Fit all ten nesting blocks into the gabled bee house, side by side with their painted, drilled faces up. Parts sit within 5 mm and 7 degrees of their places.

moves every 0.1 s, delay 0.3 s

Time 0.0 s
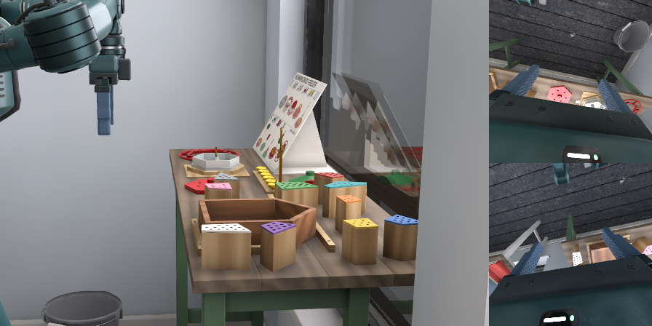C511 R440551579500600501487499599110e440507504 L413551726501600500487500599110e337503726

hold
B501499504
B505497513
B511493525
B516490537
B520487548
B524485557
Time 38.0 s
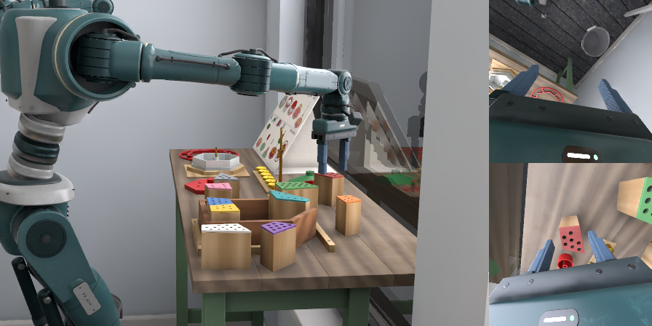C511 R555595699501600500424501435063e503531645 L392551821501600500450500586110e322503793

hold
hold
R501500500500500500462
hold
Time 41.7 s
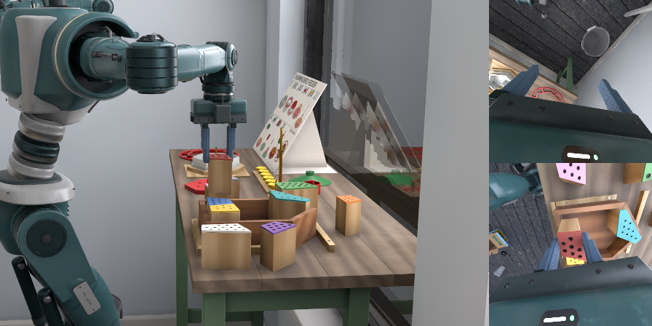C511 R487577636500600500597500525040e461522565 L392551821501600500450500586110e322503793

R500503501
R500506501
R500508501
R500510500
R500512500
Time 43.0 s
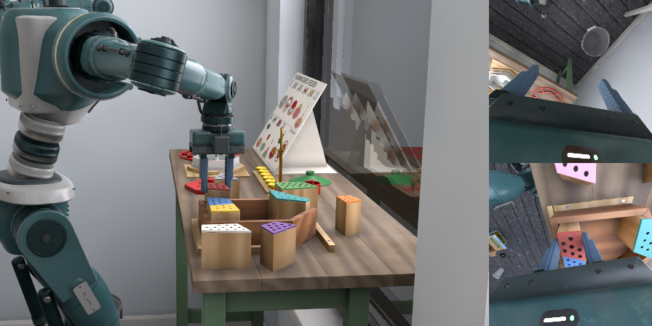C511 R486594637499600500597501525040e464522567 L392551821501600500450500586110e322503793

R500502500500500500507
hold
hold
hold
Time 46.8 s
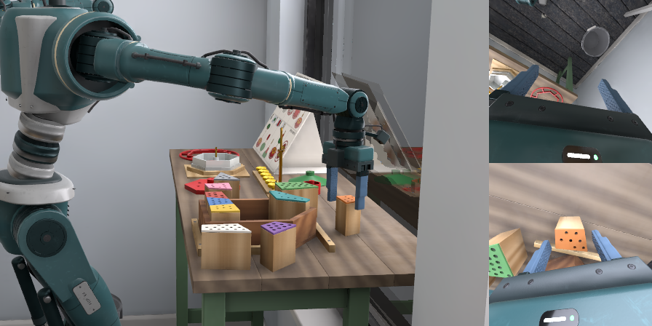C511 R556600639501600500559499419075e494529598 L392551821501600500450500586110e322503793

hold
hold
hold
hold
hold
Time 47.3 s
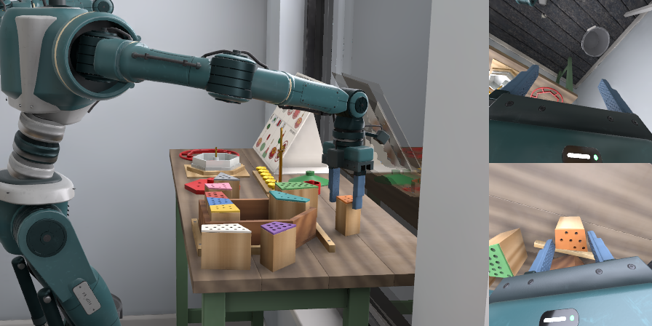C511 R556600639501600500559499419057e494529598 L392551821501600500450500586110e322503793

R500498500
R500494500
R500484500
R500472500
R496462500500501500500
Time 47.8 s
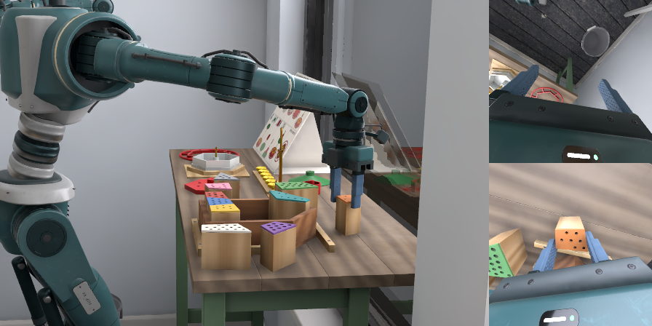C511 R556599639501600500559499419052e494529598 L392551821501600500450500586110e322503793

R489457500500502500500
R476459500500503500500
R461465499500505500500
R451475499500506501500
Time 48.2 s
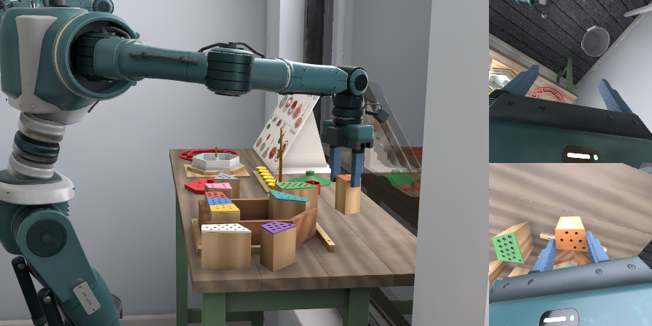C511 R555586639501600500558499419052e493525596 L392551821501600500450500586110e322503793

R444487500500507501500
R442497500500507501500
R442501499500507501500
R450505500500507501500
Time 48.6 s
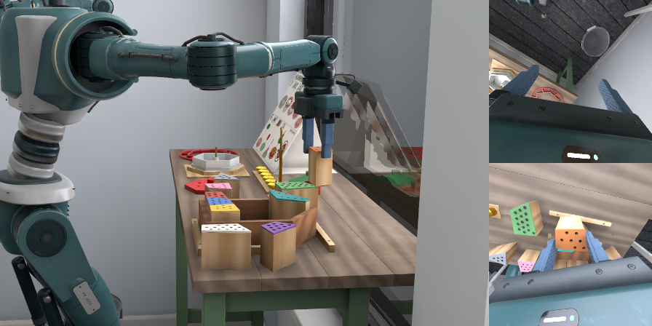C511 R537572639502600500552499414052e486522585 L392551821501600500450500586110e322503793

R463510500500505501500
R477512500500503502500
R489510500
R496507500
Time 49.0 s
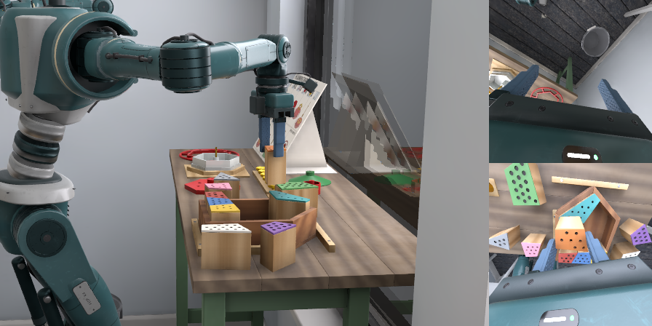C511 R514573639502600500542499409052e475522574 L392551821501600500450500586110e322503793

hold
hold
hold
R500502501
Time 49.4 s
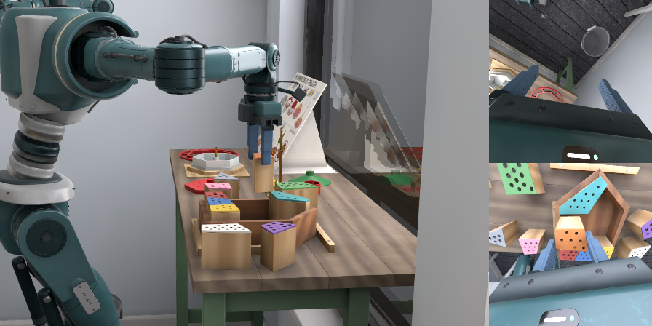C511 R509577639500600500541500409052e473522572 L392551821501600500450500586110e322503793

R500504502500500499500
R500506501
R500508500
R500510500
R500513500
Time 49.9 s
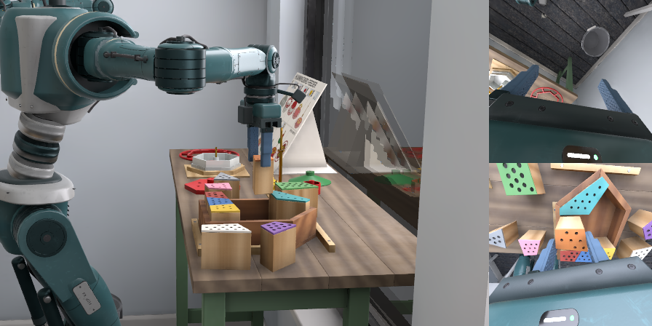C511 R509578639501600500541500409052e473522573 L392551821501600500450500586110e322503793

R500518500
R501522501501500500500
R501523501502500499500
R501523501
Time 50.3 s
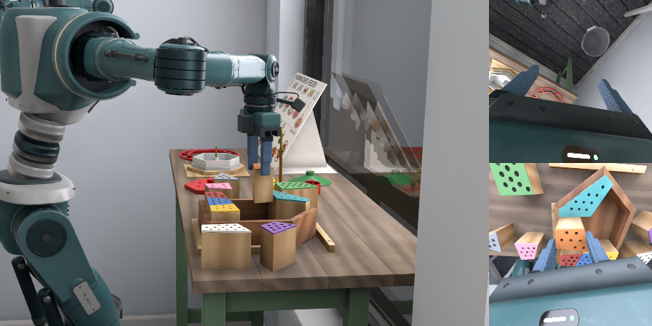C511 R509584639501600500541500409052e473523573 L392551821501600500450500586110e322503793

R501519501501500499500
R501514502501500499500
R501509502
R501505502501500499510
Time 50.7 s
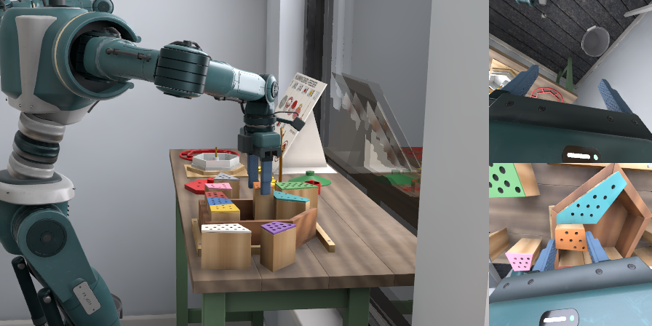C511 R510594639502600502541501409052e473524573 L392551821501600500450500586110e322503793

R501502502502500499507
R500500500501500500500
R500500499
hold
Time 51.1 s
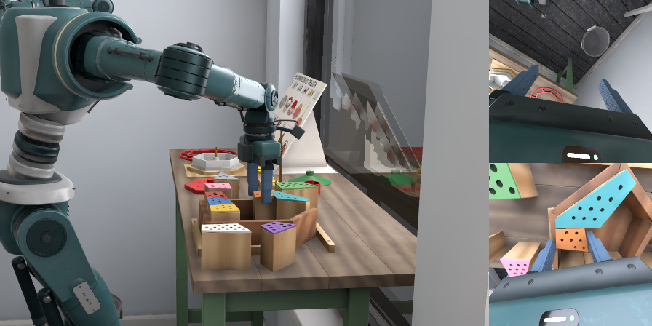C511 R510598640503600502541501409061e474525574 L392551821501600500450500586110e322503793

hold
hold
R500495500
R500489501500499500500
R501481503500493500500
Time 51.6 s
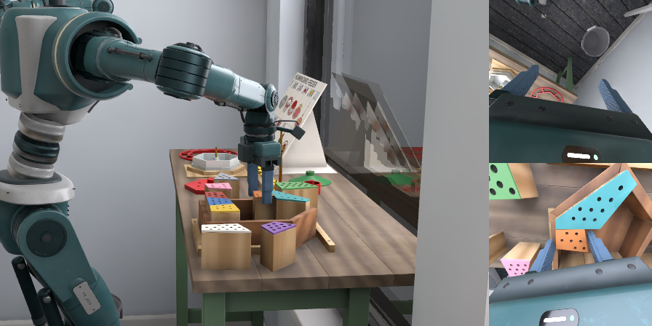C511 R510598640502600503541502409059e474525574 L392551821501600500450500586110e322503793

R504476505500486500521
R507481509500476500500
R509490513500467500500e512497509 Le500500500
R511496515501461499500
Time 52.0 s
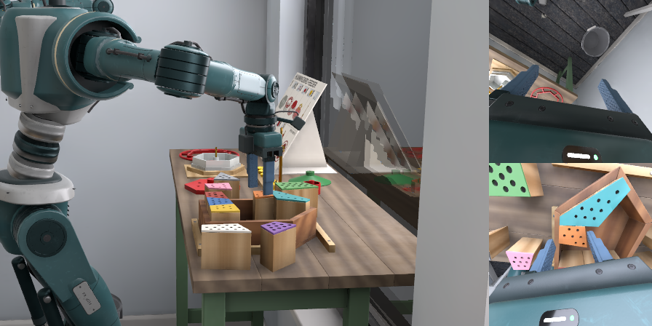C511 R510591641502600503548502412061e474524573 L392551821501600500450500586110e322503793

R512499515501458499500
R511501515500458500500
R512501516500458499500
R512500516500457499500
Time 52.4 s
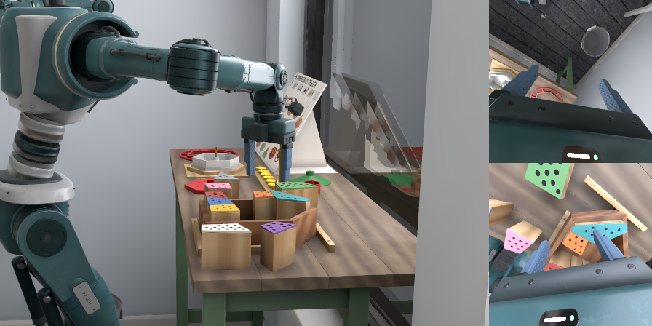C511 R515587646501600505586501448080e478523577 L392551821501600500450500586110e322503793

R512499515500457499500e515498516
R512500515500457499500
R512500515500458499500
R512500515500458499500
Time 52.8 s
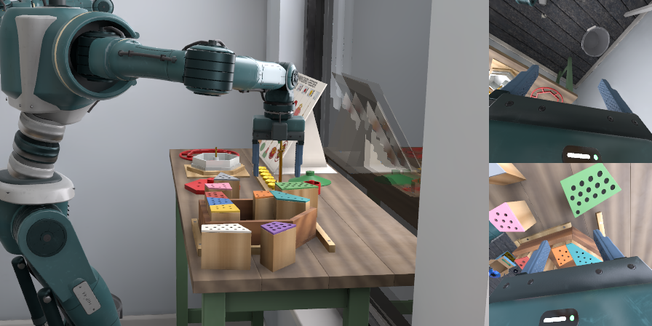C511 R520587653499600504599500511080e485524584 L392551821501600500450500586110e322503793

R512500515500457499500
R512500515500457499500
R512500515500458499500
R512500515500458499500e510497517
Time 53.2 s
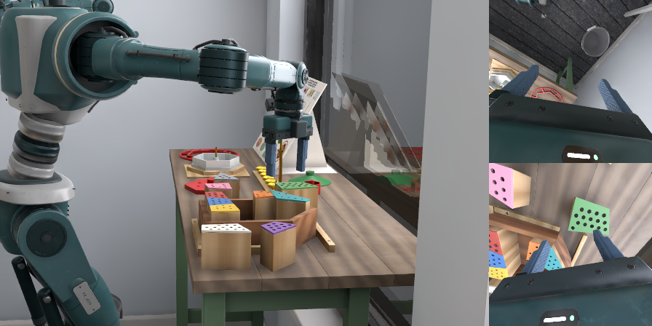C511 R525587660498600503572499570080e491524591 L392551821501600500450500586110e322503793

R511501514499460499500
R509502512499468498500
R506504509500477499500
R504504504500487500500
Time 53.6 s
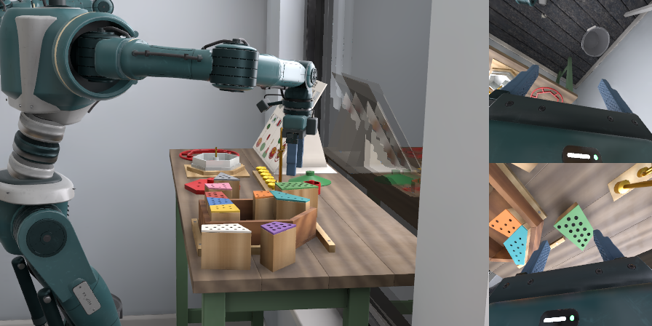C511 R531587667499600501515499599080e495524599 L392551821501600500450500586110e322503793

R502504502500495500500
hold
R500501500
hold
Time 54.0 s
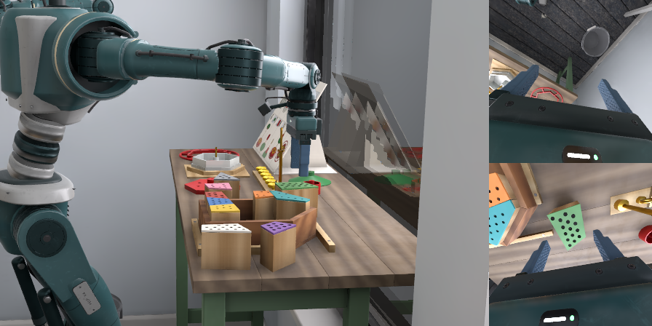C511 R533589670499600500485500599080e498524604 L392551821501600500450500586110e322503793

hold
R499503499500499499500
R498507499
R498514500
R499520500
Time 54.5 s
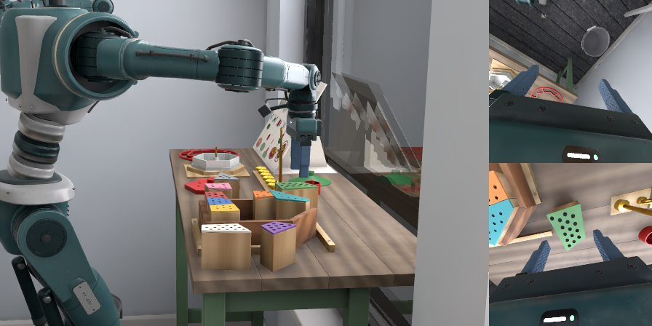C511 R533589670500600500485500599080e498525604 L392551821501600500450500586110e322503793

R500518500
R500512500
R499505500501500499500
R500501500
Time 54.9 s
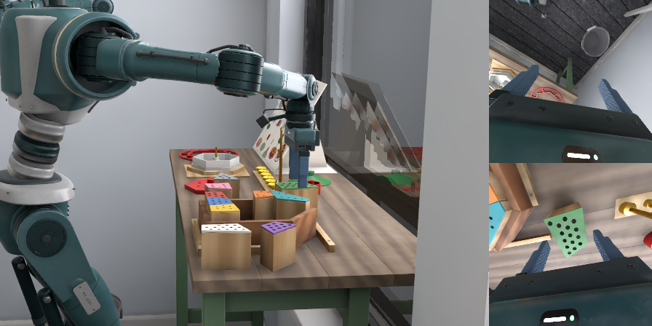C511 R532596670500600500484501599080e498527604 L392551821501600500450500586110e322503793

hold
R500500500
R500500500500500500462
hold
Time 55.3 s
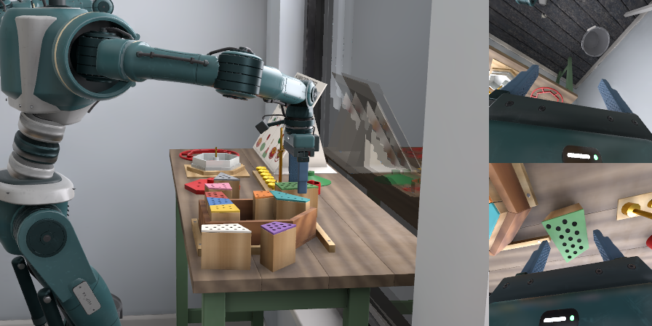C511 R532598670501600500484500599080e497528604 L392551821501600500450500586110e322503793

hold
hold
hold
hold
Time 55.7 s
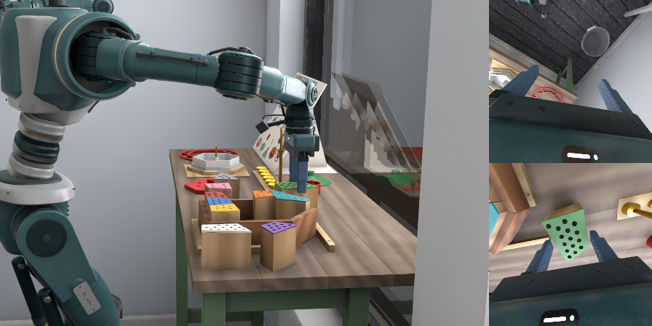C511 R532598670501600500484500599064e497528604 L392551821501600500450500586110e322503793

R500499500
R500495500
R500488500
R500475500
R499462499500502500500
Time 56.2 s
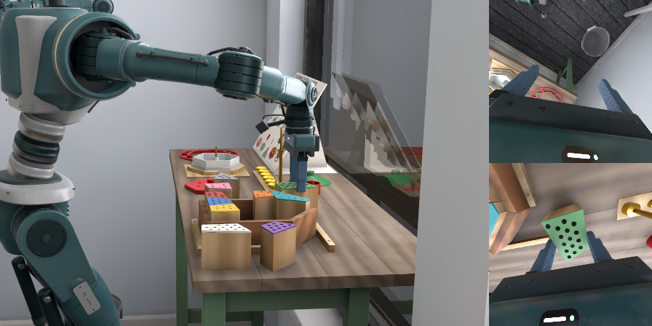C511 R532598670501600500484500599058e497528604 L392551821501600500450500586110e322503793

R494454494500508500500
R488454487499516500500e492483485
R481463478499527500500e487485477
R474475471500537501500
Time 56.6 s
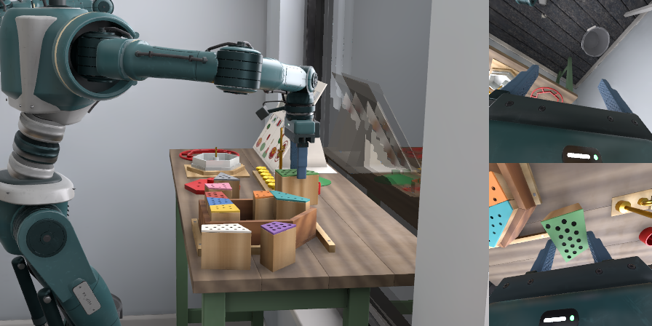C511 R532588670501600501485500599058e497525603 L392551821501600500450500586110e322503793

R470487467501542501500
R469495466500543500500
R469499466500544500500
R469500466500545501500
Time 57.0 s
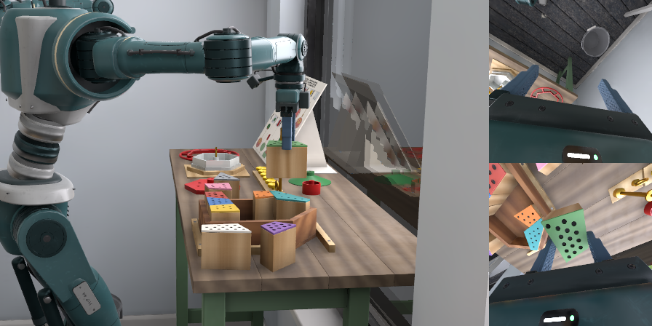C511 R524572661501600500525500597058e491519592 L392552821501600500450500586110e322503793

R469501466500544501500
R471502468500541501500
R476506474500534501500
R482510482500525501500
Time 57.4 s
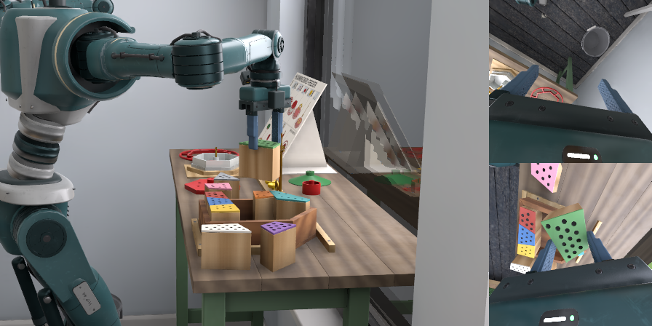C511 R511570646501600500580499560058e478521577 L392551821501600500450500586110e322503793

R490511490500514500500
R496508496500506500500
R499504499
hold
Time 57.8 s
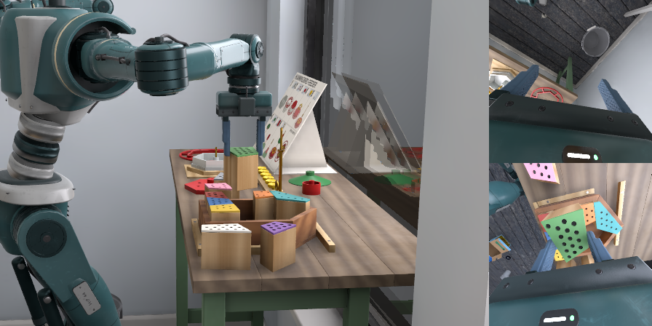C511 R500573634501600501599499512058e464522567 L392551821501600500450500586110e322503793

hold
hold
R501500500
hold
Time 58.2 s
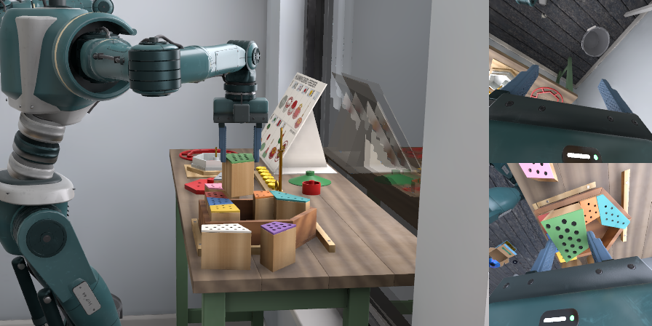C511 R499575633501600501600499507058e463523566 L392551821501600500450500586110e322503793

R501501500499499500500
R502503500
R501504500
R500504500
R500504500
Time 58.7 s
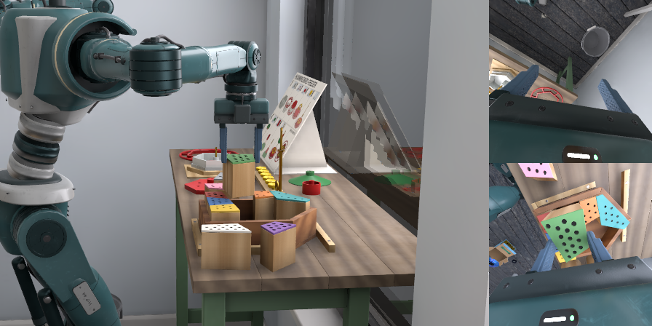C511 R500576633501600500600499508058e463523566 L392551821501600500450500586110e322503793

R500503500
hold
hold
R500504500
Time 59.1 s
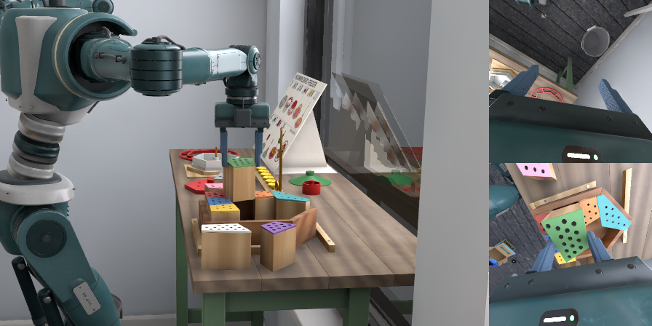C511 R500578633501600500600499508058e463523567 L392551821501600500450500586110e322503793

R500510500
R500516500
R500519500
R500519501501500501500
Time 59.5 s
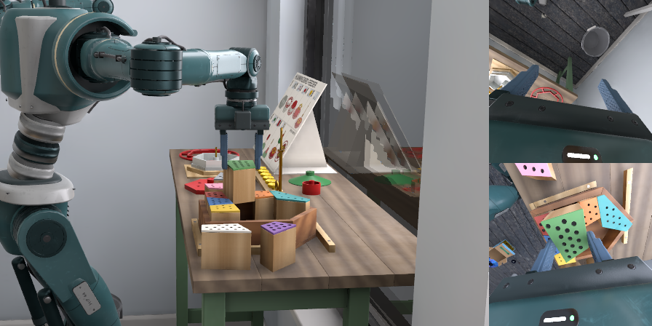C511 R500580633501600500600499508058e463523566 L392551821501600500450500586110e322503793

R499519501
R499516501501500501500
R499512501502500502500
R499507501
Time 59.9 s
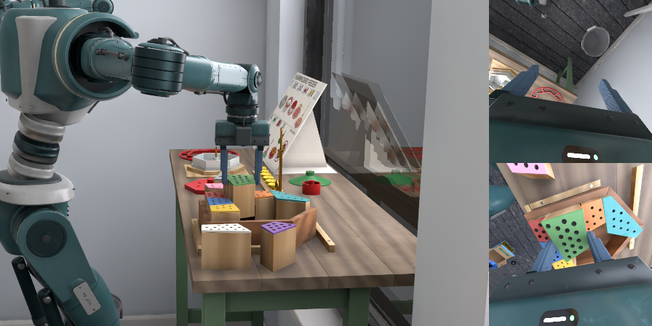C511 R500588633500600500600500508058e464523567 L392551821501600500450500586110e322503793

R499504501501500500510
R499502501500500500507
hold
hold
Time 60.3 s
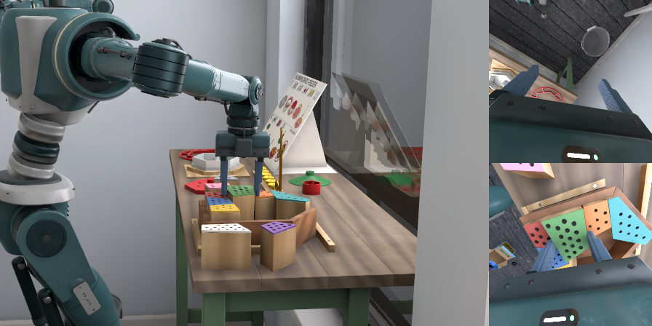C511 R500593633498600501600502508058e465523567 L392551821501600500450500586110e322503793

hold
hold
R500496503
R499492508500498500511
R496487520500495500500
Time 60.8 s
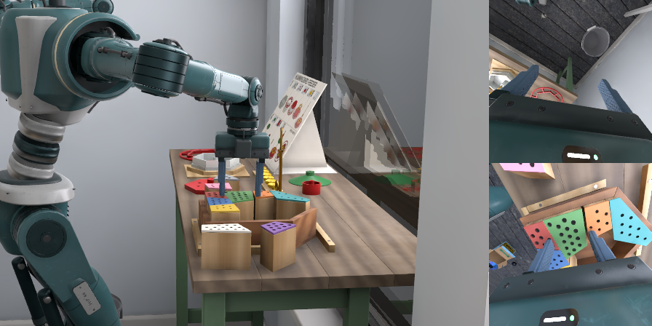C511 R499594633498600501600502508065e465523567 L392551821501600500450500586110e322503793

R494485533500492499500
R493489545500489499500e538500527
R491495553500487500500e545498537
R491499557500486500500e547497545
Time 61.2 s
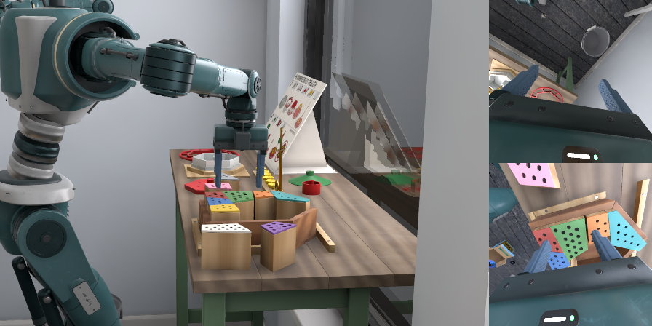C511 R498589639498600501599502513076e468523569 L392551821501600501450500586110e322503793

R491500557500486499500
R490500555500487499500
R490501552500487500500
R493502542501489500500
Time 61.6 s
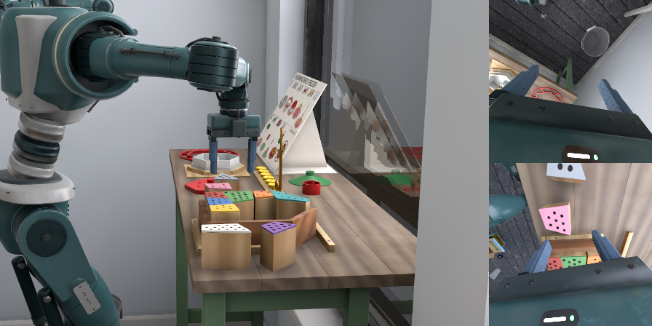C511 R494587663499600500595501533076e486523585 L392552821501600501450500586110e322503793

R495504530501493500500
R497504516501496500500
R499504506
hold
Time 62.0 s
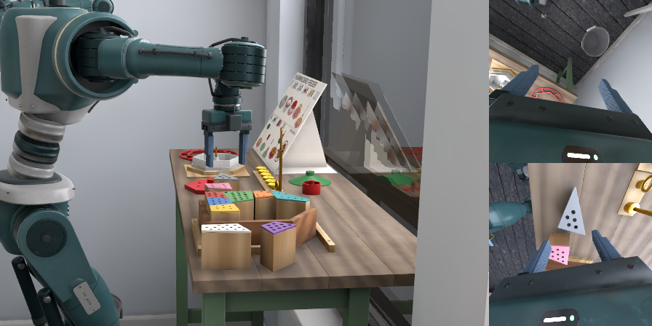C511 R490588684500600500587501549076e499523608 L392551822501600500450500586110e322503793

hold
hold
R499501500
R499503500500500499500
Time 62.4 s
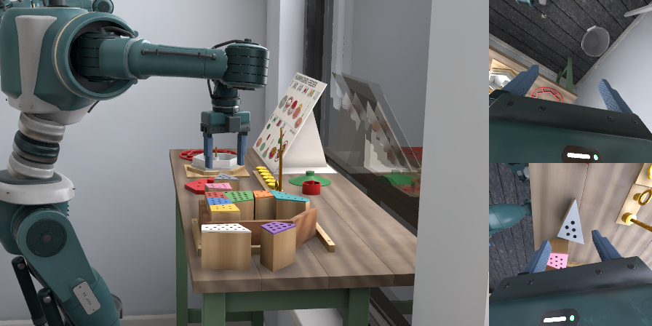C511 R489589687500600500586500551076e501524613 L392551821501600500450500586110e322503793

R498508500
R498513500e501501501
R499516500e501503503 Le500499500
R500516500
R500512500
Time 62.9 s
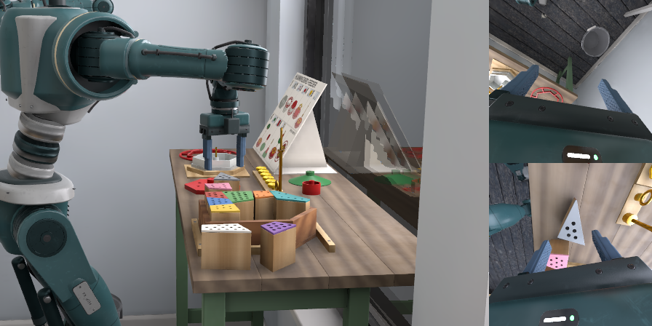C511 R489591687500600500586500551076e501525613 L392551821501600500450500586110e322503793

R500507500
R500502500
hold
hold
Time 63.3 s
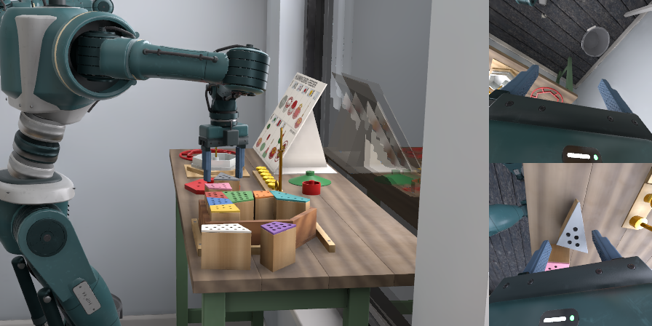C511 R488598687500600500586500551076e501527614 L392551821501600500450500586110e322503793

R500500500
R500500500500500500462
hold
hold
hold
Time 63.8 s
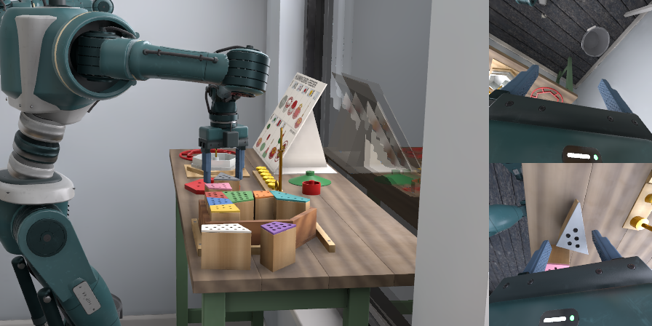C511 R488598687500600500586499551076e501527614 L392551821501600500450500586110e322503793

hold
hold
hold
R500495500
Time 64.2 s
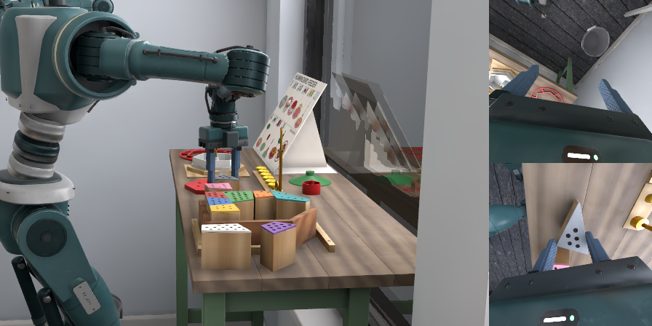C511 R488598687500600500586499551053e501527614 L392551821501600500450500586110e322503793

R500488500
R501475500
R501462498500502500500
R503456494500510500500
R507458488499519500500
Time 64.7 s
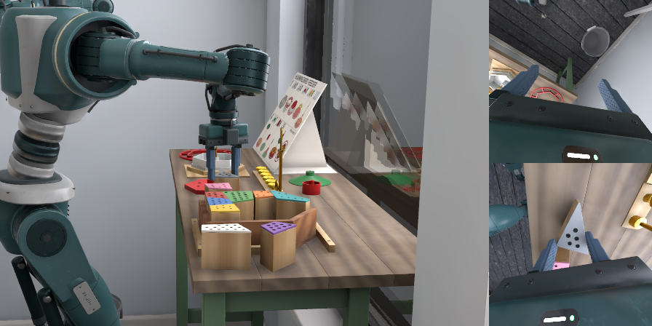C511 R488596687500600500586499551053e501526613 L392551821501600500450500586110e322503793

R511470481499529500500
R514483475500538500500
R515493472500543500500e486496471
R516497471500544499500e485497474
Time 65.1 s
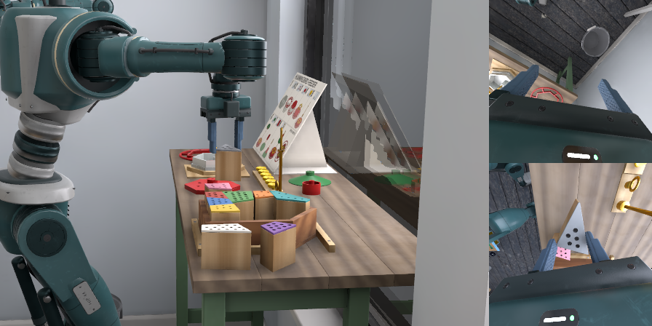C511 R490578684500600500593499537053e499519609 L392551821501600500450500586110e322503793

R516500472499544499500
R516500472500545500500
R516500471500545500500
R516500471500544500500
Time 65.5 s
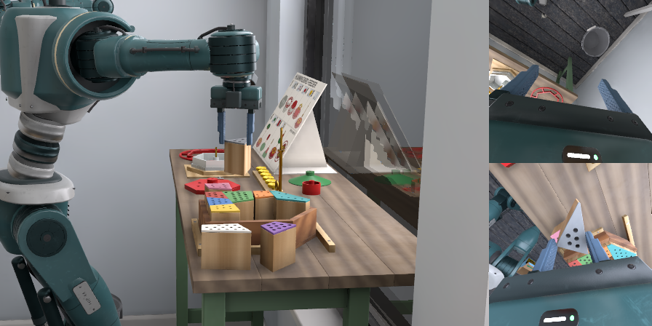C511 R497573672501600500597499475053e494518596 L392551821501600500450500586110e322503793

R516500472499544499500
R516500472499544499500
R516500472500545500500
R516500471500545500500
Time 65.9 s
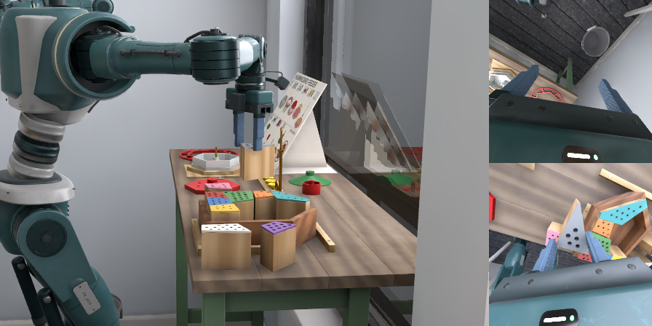C511 R504573659500600500558500419053e486519585 L392551821501600500450500586110e322503793

R516499471500544500500
R516499472500544500500
R516500472500544500500
R516500472500545499500
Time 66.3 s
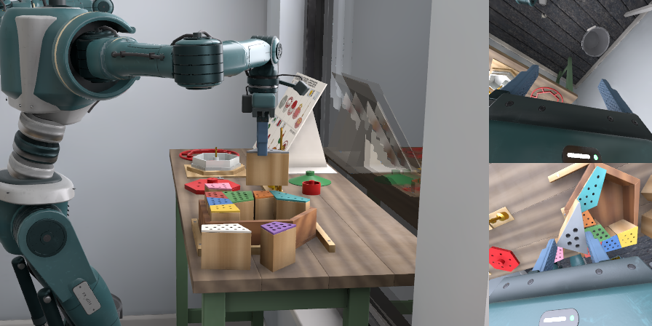C511 R512573646500600500493500400053e479521578 L392551821501600500450500586110e322503793

R516500472500544499500
R515500474500542500500
R513501478500535500500
R510503483499526500500
